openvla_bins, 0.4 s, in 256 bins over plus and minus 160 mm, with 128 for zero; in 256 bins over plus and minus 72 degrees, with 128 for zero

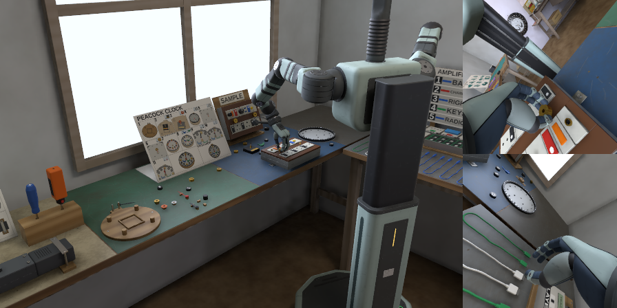R 775 -150 2017, 2 91 41, -51 -34 79, 25, tips 13 21 104, 20 58 106, 5 58 105, -8 34 56. L 229 -25 1881, 3 92 40, -65 -29 70, 15, tips 11 -25 104, 20 -52 104, 4 -54 105, -8 -36 47. Base. Camera 800, -2 -92 -40

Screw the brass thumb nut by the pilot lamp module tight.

128 128 128 128 128 128 80 128 128 128 128 128 128 128 128 128 128 128 128 129 128 128 129 161 142 1 128 128 128 128 128 128 128 128 128 128 128 128 128 128 128
